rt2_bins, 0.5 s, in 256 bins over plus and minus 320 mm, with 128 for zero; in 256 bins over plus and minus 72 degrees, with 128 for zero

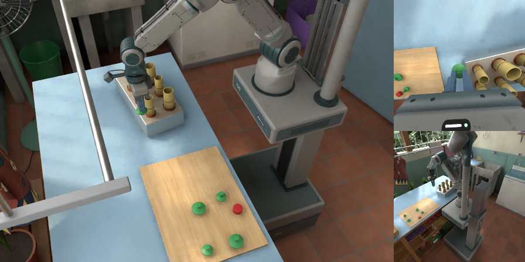R 573 -3 996, -1 1 -100, 0 -100 -1, 14. Base. Camera 712 947 1896, -23 -63 -74, -94 34 0

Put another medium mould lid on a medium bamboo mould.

0 125 75 135 128 128 128 255 128 128 128
